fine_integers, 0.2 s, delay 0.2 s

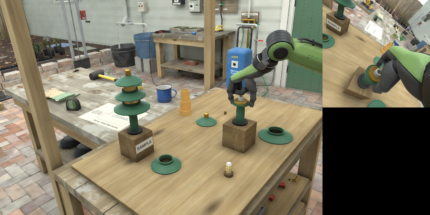R 440 -304 179, -1 -1 -100, 85 -53 -1, 31, tips 4 15 124, 16 77 126, 6 44 76, -10 40 68. Base. Camera 447 569 546, 27 -87 -40, -96 -27 -7
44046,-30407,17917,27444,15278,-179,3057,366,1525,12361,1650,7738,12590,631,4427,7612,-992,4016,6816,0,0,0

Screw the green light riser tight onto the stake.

44118,-30440,18161,27527,15073,-96,4095,1743,780,12448,1231,8257,12580,630,4432,7634,-990,4017,6784,-1,0,-1
